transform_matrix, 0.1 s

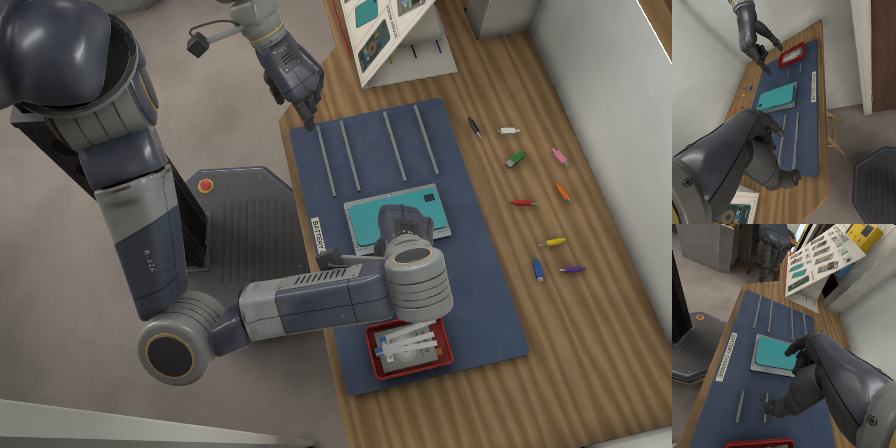R 398 -299 114, -12 0 -99, 15 99 -2, 55, tips 15 -1 124, 15 94 126, 6 43 74, -10 40 66, -22 39 59. L 266 -43 113, 0 0 -100, -64 77 0, 39, tips 15 -10 124, 15 -84 125, 6 -44 74, -10 -40 66, -22 -39 59. Base. Camera 342 -577 920, -2 37 -93, 100 -5 -4
right matrix: -0.981 0.153 -0.118 0.398 0.154 0.988 0.001 -0.299 0.116 -0.017 -0.993 0.114; gripper: 0.055; thumb: 0.015 -0.001 0.124; index: 0.015 0.094 0.126; middle: 0.006 0.043 0.074; ring: -0.010 0.040 0.066; little: -0.022 0.039 0.059
left matrix: -0.766 -0.643 -0.002 0.266 -0.643 0.766 0.002 -0.043 0.000 0.002 -1.000 0.113; gripper: 0.039; thumb: 0.015 -0.010 0.124; index: 0.015 -0.084 0.125; middle: 0.006 -0.044 0.074; ring: -0.010 -0.040 0.066; little: -0.022 -0.039 0.059
base: 0.000 0.000 0.000

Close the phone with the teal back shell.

right matrix: -0.963 0.264 -0.050 0.385 0.264 0.964 0.006 -0.329 0.050 -0.007 -0.999 0.119; middle: 0.006 0.044 0.073; little: -0.021 0.039 0.059
left thumb: 0.015 -0.009 0.124; index: 0.015 -0.084 0.126; ring: -0.010 -0.040 0.065; little: -0.021 -0.039 0.059
